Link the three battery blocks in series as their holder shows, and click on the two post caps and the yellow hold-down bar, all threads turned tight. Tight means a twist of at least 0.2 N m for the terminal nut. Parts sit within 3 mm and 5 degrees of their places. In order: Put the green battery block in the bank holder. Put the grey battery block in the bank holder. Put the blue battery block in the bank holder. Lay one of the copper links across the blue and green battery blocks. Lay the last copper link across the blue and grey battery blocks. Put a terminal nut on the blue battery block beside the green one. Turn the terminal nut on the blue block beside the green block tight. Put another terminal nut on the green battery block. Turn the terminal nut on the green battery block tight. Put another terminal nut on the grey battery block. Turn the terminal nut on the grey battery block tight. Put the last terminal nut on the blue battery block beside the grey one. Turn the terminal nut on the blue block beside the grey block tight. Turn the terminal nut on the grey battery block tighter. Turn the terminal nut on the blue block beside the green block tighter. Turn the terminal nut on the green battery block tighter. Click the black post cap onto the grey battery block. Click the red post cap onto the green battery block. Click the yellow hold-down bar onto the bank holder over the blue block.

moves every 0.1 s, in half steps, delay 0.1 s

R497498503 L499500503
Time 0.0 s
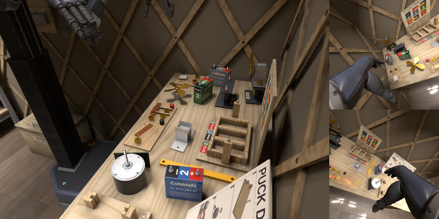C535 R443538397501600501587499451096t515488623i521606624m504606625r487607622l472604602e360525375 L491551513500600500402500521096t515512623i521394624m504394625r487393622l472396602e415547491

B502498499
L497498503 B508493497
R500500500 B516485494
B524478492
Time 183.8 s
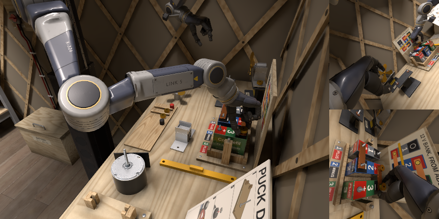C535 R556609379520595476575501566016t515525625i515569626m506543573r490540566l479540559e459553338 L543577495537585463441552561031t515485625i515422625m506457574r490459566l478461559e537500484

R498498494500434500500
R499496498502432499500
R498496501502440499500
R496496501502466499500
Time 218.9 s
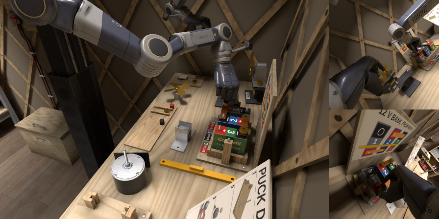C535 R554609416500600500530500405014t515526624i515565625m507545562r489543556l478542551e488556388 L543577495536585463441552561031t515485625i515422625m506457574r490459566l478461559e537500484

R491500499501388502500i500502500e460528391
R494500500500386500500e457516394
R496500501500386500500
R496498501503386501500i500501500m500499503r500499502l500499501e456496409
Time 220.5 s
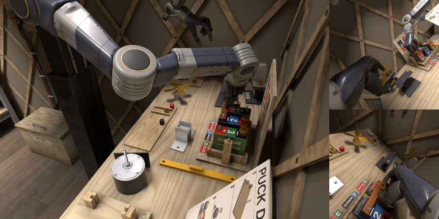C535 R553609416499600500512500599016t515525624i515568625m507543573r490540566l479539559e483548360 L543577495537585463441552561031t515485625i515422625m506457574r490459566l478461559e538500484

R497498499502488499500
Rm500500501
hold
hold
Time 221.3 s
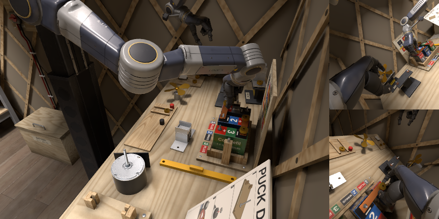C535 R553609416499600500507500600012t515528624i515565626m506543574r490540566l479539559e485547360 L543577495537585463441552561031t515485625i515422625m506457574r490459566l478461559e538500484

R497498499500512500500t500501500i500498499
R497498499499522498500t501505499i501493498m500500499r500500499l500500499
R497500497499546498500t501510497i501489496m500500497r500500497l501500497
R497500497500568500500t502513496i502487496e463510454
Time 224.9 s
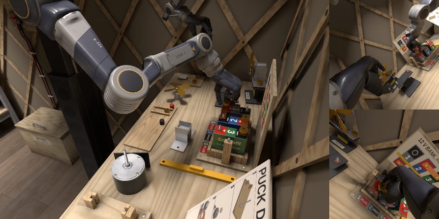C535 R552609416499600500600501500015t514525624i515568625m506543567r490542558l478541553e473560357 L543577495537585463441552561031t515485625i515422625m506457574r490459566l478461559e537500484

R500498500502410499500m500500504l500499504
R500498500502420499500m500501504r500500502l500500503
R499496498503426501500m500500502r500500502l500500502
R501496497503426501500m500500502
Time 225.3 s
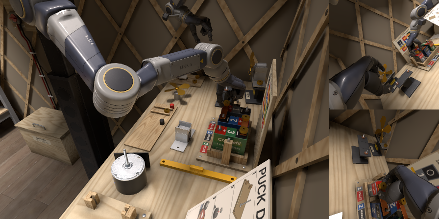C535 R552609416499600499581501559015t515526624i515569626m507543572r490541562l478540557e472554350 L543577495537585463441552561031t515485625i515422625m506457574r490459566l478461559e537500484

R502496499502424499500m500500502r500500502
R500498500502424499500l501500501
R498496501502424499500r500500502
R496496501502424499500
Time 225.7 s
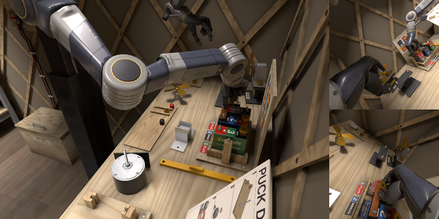C535 R553609415499600500536500593015t515526624i515568625m507543574r490541564l479540558e479551355 L543577495537585463441552561031t515485625i515422625m506457574r490459566l478461559e537500484

R496498501502434499500r500499501l500499501e544474548
R496498501501464497500r500499501
R498498501499488498500
hold
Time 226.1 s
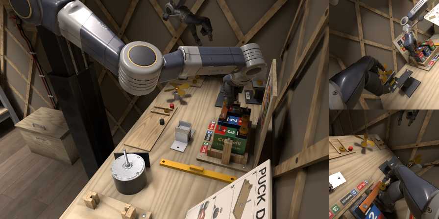C535 R553609416499600501505499600015t515526624i515568625m507543574r490540566l479539559e484548361 L543577495536585463441552561031t515485625i515422625m506457574r490459566l478461559e537500484

hold
hold
hold
R497500497
hold
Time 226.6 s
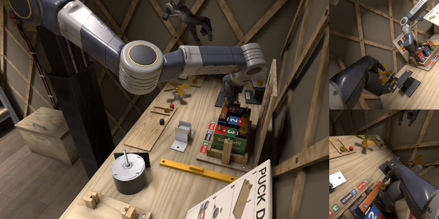C535 R553609416499600500505500600015t515526624i515568625m507543574r490540566l479539559e485548361 L543577495537585463441552561031t515485625i515422625m506457574r490459566l478461559e537500484

hold
hold
R496500499500502500500t500504500i500495500
hold
R496498499500502500500t500504500i500494500
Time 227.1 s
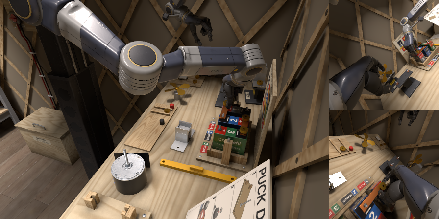C535 R553609416499600500506500600011t515528624i515566626m507543574r490540566l479539559e484548361 L543577495537585463441552561031t515485625i515422625m506457574r490459566l478461559e537500484

R497498499500504500500t500503500i500500499
R497500499500512500500t501502500i501495499
R497500499500522500500t501507498i502490497m500501499r500500498l500501498
R497498497500546500500t501511497i502486496m500500497r500500497l501500497
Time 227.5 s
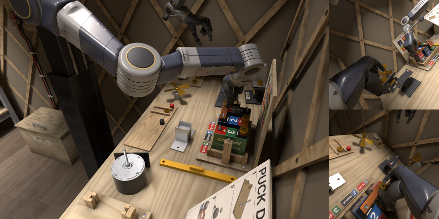C535 R553609416499600500515500599010t515529624i516565625m507543573r490540565l478539559e482549359 L543577495537585463441552561031t515485625i515422625m506457574r490459566l478461559e537500484

R497498497497570499500t501512496m500500497l501501497e460514452
R495498498499578498500m500500497r500500497l501501497
R495498498500580500500t502511497m500500497r500500497e456538483
R497498499500580500500m500500497l500500498e461550505
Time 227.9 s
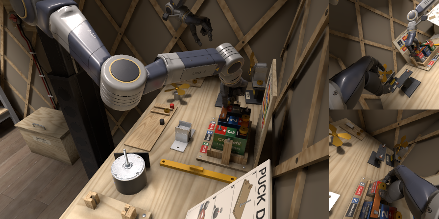C535 R552609416499600500565501576009t514530624i516564625m507544570r491540561l479540555e473555351 L543577495537585463441552561031t515485625i515422625m506457574r490459566l478461559e537500484

R497498499500580500500m500500497r500500497l500500498
R497498499500580500500
R497498499500586500500m500500497r500501497l500501498
R498498501497594499500
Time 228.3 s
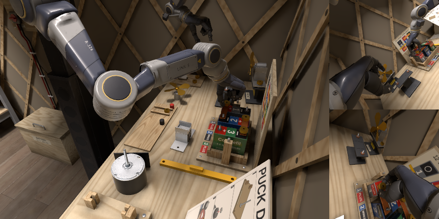C535 R552609416499600501597501523009t515530624i516564625m507544566r491540558l479540553e469563356 L543577495537585463441552561031t515485625i515422625m506457574r490459566l478461559e537500484

R497498499497602499500m500500497r499501498l500501498
R497498499498608501500e539506575
R497498499498610501500
R498498501498612501500t502512497m500501499r500502499e554480596
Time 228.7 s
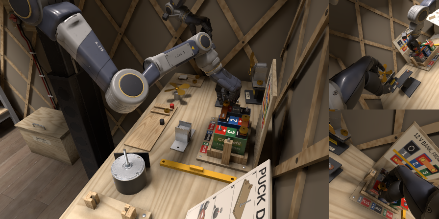C535 R552609416499600501584501446009t515529624i516563625m507544563r490541556l478541551e476565372 L543577495537585463441552561031t515485625i515422625m506457574r490459566l478461559e537500484

R497498499498612501500
R497498499498610501500
R497498499498606501500
R498498501498592501500
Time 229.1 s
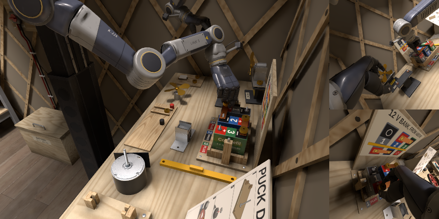C535 R553609415500600500517500402010t514529624i516563625m507545563r490543556l478541551e486558394 L543577495537585463441552561031t515485625i515422625m506457574r490459566l478461559e537500484

R496498501500570500500
R496498499500538500500t505513496
R496498499501512502500
hold
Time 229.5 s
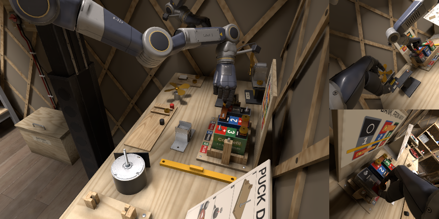C535 R552609416499600500484500401009t515529624i515563625m507545563r490543556l478541551e490551404 L543577495537585463441552561031t515485625i515422625m506457574r490459566l478461559e537500484

hold
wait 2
R497496499
hold
R497496499
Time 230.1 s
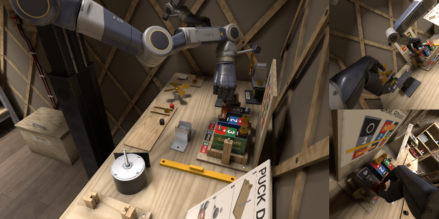C535 R552609416499600500484500401009t516530624i515564625m507545563r490543556l478541551e490551404 L543577495537585463441552561031t515485625i515422625m506457574r490459566l478461559e537500484

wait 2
Rt501509498i501492498
R497496499500492500500t500502500i500498500
R499496498500462500500t500499500i500501500e492522458
R497498497502434499500t500498500i500502500
R495500498502412499500t500498500
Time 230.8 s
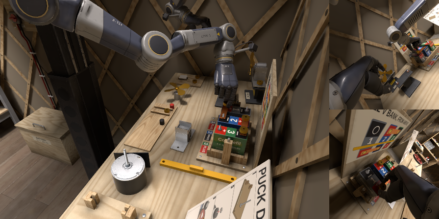C535 R553609416499600500512500401012t516528624i515566625m507545563r490543556l478541551e488556395 L543577495536585463441552561031t515485625i515422625m506457574r490459566l478461559e537500484

R495500498500398500500
R496498499500390500500e457536399
R496498501502388499500
R496500499502386499500t500500499e450516403
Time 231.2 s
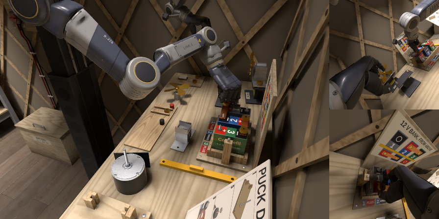C535 R553609416499600500580501441014t515526624i515566625m507545563r490543556l478541551e477565374 L543577495537585463441552561031t515485625i515422625m506457574r490459566l478461559e537500484

R497498499502386499500i500501500m500499504r500499504l500500502
R498498501502392499500t500499500m500498507l500499503
R498498501502400499500i500501500m500499507l501497504e481478439
R499496498502406499500m500498504r500497504l501498505
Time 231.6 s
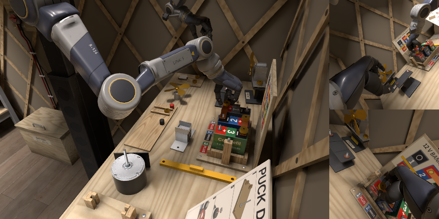C535 R552609416499600499598501519015t515526624i515568626m507543569r490542559l478540554e469564357 L543577495537585463441552561031t515485625i515422625m506457574r490459566l478461559e537500484

R499496498502414499500m500500502r500498504
R499498498503420501500m499500502l500500503
R501498497503422501500r500500502
R502496499502420499500
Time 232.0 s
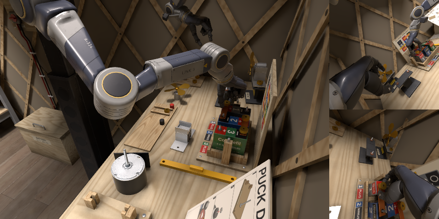C535 R552609415499600500568501573015t515525624i515568626m506542571r490540564l479539558e472557352 L543577495537585463441552561031t515485625i515422625m506457574r490459566l478461559e537500484

R498498501500418500500m500501501r500500501
R498496501502420499500m500501502r500500501l500500501
R498496501502424499500r500500501
R498496501502448499500
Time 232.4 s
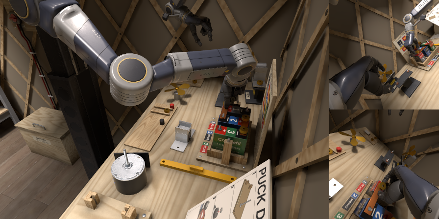C535 R553609415499600500515500599015t515525624i515568626m506543573r490540565l478539559e482552360 L543577495537585463441552561031t515485625i515422625m506457574r490459566l478461559e537500484

R496498501502478499500r500500501
R496498499499496498500
Rm500500501
hold
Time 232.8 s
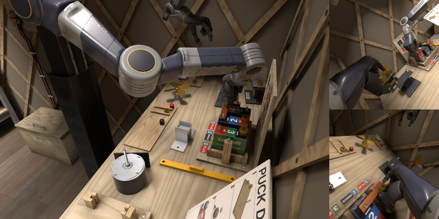C535 R553608416500600500505500600015t515525624i515568626m506543573r490540566l478539559e484551362 L543577495537585463441552561031t515485625i515422625m506457574r490459566l478461559e537500484

hold
hold
R497500499
R497502499
hold
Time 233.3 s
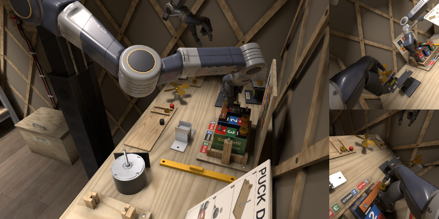C535 R553609416499600500506500600015t515525624i515568626m506543574r490540566l478539559e484551363 L543577495537585463441552561031t515485625i515422625m506457574r490459566l478461559e537500484

hold
Ri500498500
Rt500504500i500494500
R497498499500502500500
R497498499500506500500i500494500
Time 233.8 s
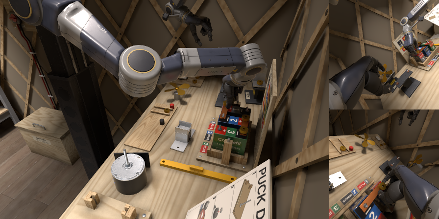C535 R553609416499600500506500600011t515528624i515565626m506543574r490540566l478539559e484551363 L543577495537585463441552561031t515485625i515422625m506457574r490459566l478461559e537500484

R495498498500512500500t500499500i500497499
R497500497500522500500t500504499i501493498m500501499e487504481
R497500497498546501500t501509498i502488497m500500497r500501498l501501498
R497500497498570501500t501512497i502486496r500500497
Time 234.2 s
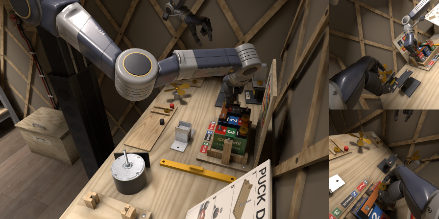C535 R553609416499600499526501597010t515529624i515564626m506544573r490540565l479539559e480553358 L543577495537585463441552561031t515485625i515422625m506457574r490459566l478461559e537500484

R497500497499580498500m500500497r500500497l501501497e449538469
R497498497501582497500i502486495m500500497r500500497
R497498497500584500500m500500497r500500497l500500498
R497498499500584500500m500500497r500500497l500500498
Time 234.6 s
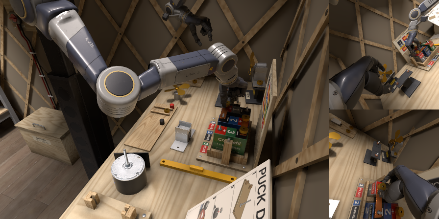C535 R553609416499600500577501563009t515529624i516563625m506543569r490540561l479540556e471559353 L543577495537585463441552561031t515485625i515422625m506457574r490459566l478461559e537500484

R497498499499584498500i502487496m500500497r500500497l500500498
R496498499500588500500
R496498499500596500500t502511497m500500497r500501498l500501498
R497498499498602501500
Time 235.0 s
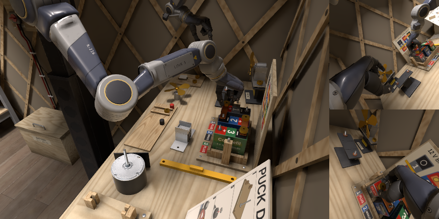C535 R553609416499600501600501501009t515529624i516563625m506544566r491540558l479540553e469566360 L543577495537585463441552561031t515485625i515422625m506457574r490459566l478461559e537500484

R497498499498608501500
R497500499498612501500m500501498r499501498l500501498e552486588
R498498501498612501500
R498498501497612499500
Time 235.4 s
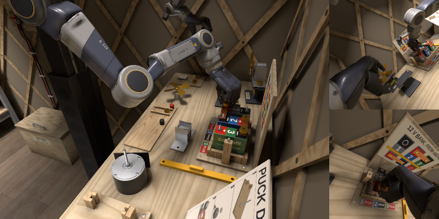C535 R553609415499600501568501427010t515528624i516562625m506544563r490541556l478542551e479565379 L543577495537585463441552561031t515485625i515422625m506457574r490459566l478461559e538500484

R496498501498610501500t503512497r500502499
R496498501498602501500
R498498501500588500500
R496498501500564500500
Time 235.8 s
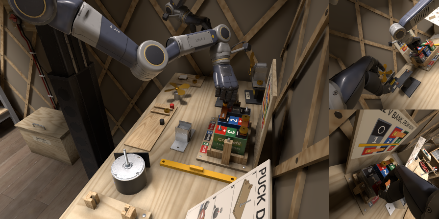C535 R553609415500600500498500400010t514528624i516562625m506545563r490543555l478542551e488555400 L543577495537585463441552561031t515485625i515422625m506457574r490459566l478461559e538500484

R496498501500532500500
hold
hold
Rt503510497i501490497
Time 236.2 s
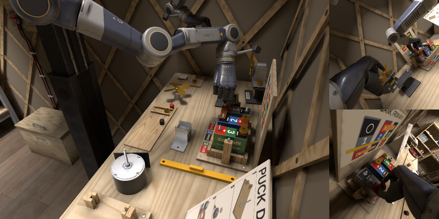C535 R552609416500600500484500401010t515528624i516562625m506545563r490543555l478542551e489551404 L543577495537585463441552561031t515485625i515422625m506457574r490459566l478461559e537500484

R497498499500492500500t501504499i500496499
R497498499500464500500t500499500i500501500e493524460
R497498499500436500500t500498500i501501500
R495498498503416501500t500497500i501502500
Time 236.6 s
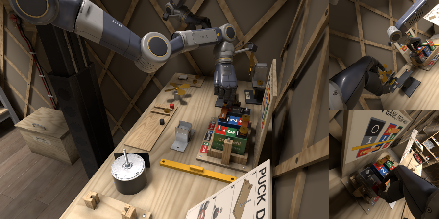C535 R553609416500600499510500401013t515527624i516565626m506545563r490543555l478542551e487557396 L543577495536585463441552561031t515485625i515422625m506457574r490459566l478461559e537500484

R495498498503404501500
R495500498500400500500e460538408
R497498499500400500500t500501500i499502500m500499504r500498504l500499503
R498498501502398499500t500501500i499502500m500499506
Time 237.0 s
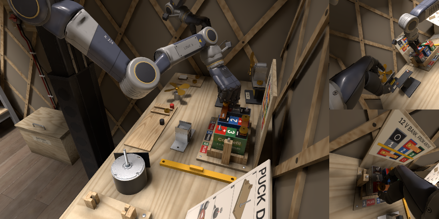C535 R552609415499600500575501434015t515525624i516566626m506544564r490543556l478542551e478566376 L543577495537585463441552561031t515485625i515422625m506457574r490459566l478461559e537500484

R498498501502398499500m500499507r500498507l501498506e454512421
R496498499502398499500m500500505l500499503
R497498499502400499500m500500505l500500503e471488434
R497498499502404499500t500499501m500500502r500500502l500500502
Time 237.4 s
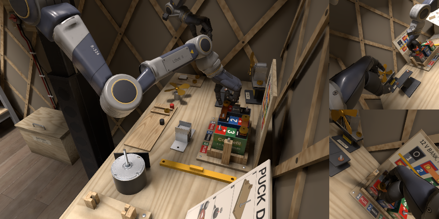C535 R552609416499600500600501506015t515526624i515568626m507543571r490540563l478540556e469566360 L543577495537585463441552561031t515485625i515422625m506457574r490459566l478461559e537500484

R499498498502410499500m500500502r500500502
R499500498502414499500m500500502r500500502
R501498497500418500500l501500501
R501498497501418502500
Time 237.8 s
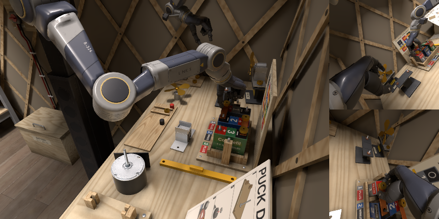C535 R552609415499600499575501567016t515525625i515569626m507543574r490540565l478540558e470560353 L543577495537585463441552561031t515485625i515422625m506457574r490459566l478461559e538500484

R500498500503414501500
R500496500502414499500l500499501
R498496501502420499500
R496496501502432499500
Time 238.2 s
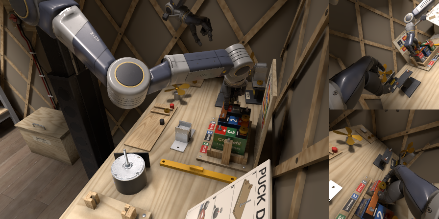C535 R553609415499600500521501598016t515525625i515569626m507543574r490540565l479539559e480553360 L543577495537585463441552561031t515485625i515422625m506457574r490459566l478461559e538500484

R496496501502458499500
hold
hold
hold
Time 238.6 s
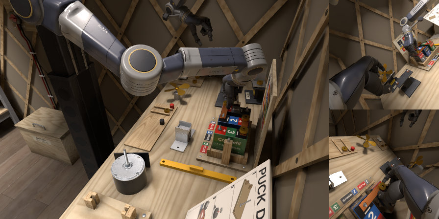C535 R553609416499600500502500600016t515525625i515568626m507543574r490540565l479539559e484551364 L543577495537585463441552561031t515485625i515422625m506457574r490459566l478461559e538500484

Rr500500501
R497500499t500505500i500496500
Rt500507500i500494500
Rt500507500i500494500
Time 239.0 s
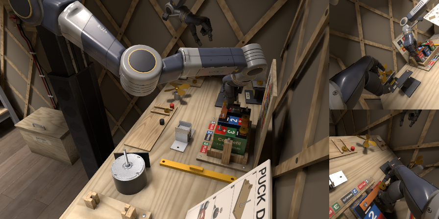C535 R553609416499600500503500600011t515529625i515566626m507543574r490540566l479539560e484551364 L543577495537585463441552561031t515485625i515422625m506457574r490459566l478461559e537500484

R496500499499502498500t500506499i500500499
R497500499499504498500i501494498r500500499
R497500499500510500500t501510497i502489497m500500497r500500497l500501498
R497498499500520500500t501513496i502484496l501500497e490504482
